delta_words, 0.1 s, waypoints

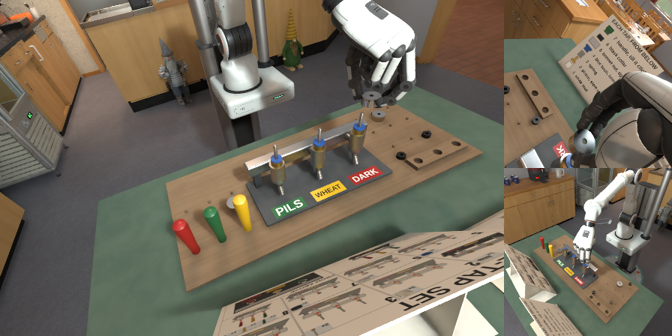R 223 297 491, 1 100 0, 77 -1 -64, 31, tips 21 39 176, 34 92 178, 9 92 177, -14 61 79, -31 60 72. Base. Camera 518, -10 70 71, 99 14 0

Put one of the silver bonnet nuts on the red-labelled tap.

R left 17 down 2 near 9 ccw 1 tipleft 1 close 15t502512497i499495499m500497499r499500500l501499501 B500501500
